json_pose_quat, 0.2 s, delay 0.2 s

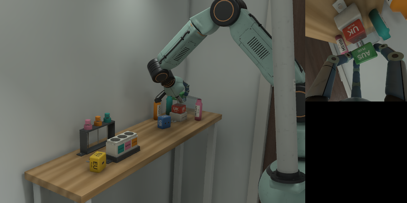R 521 -69 116, 17 -81 -57, 61 -36 71, 39, tips 0 -13 148, 48 27 148, -12 8 147. Camera -473 1055 480, 70 -66 -25, -68 -73 3
{"arm": {"position": [0.521, -0.069, 0.116], "rotation": [0.459, 0.822, 0.327, -0.077], "gripper": 0.039, "thumb": [0.000, -0.013, 0.148], "index": [0.048, 0.027, 0.148], "middle": [-0.012, 0.008, 0.147]}}

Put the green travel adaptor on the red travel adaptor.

{"arm": {"position": [0.521, -0.069, 0.112], "rotation": [0.457, 0.825, 0.322, -0.074], "gripper": 0.024, "thumb": [0.000, -0.011, 0.147], "index": [0.036, 0.020, 0.148], "middle": [-0.009, 0.011, 0.147]}}
